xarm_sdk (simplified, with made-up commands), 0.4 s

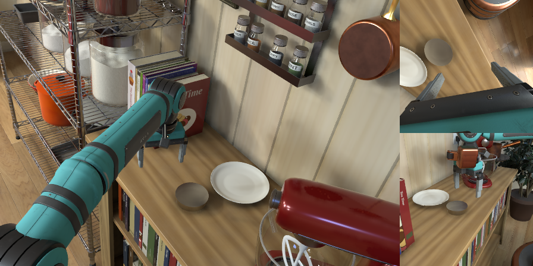R 603 -115 1026, 0 1 -100, -44 90 1, 110. Camera -239 -259 1784, 80 4 -60, 14 -98 12
arm.set_servo_cartesian([603.2, -115.0, 1026.5, 179.7, 0.3, -153.8])
arm.set_gripper_position(850)

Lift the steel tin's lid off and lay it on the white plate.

arm.set_servo_cartesian([612.4, -206.1, 969.7, 180.1, -0.2, -143.3])
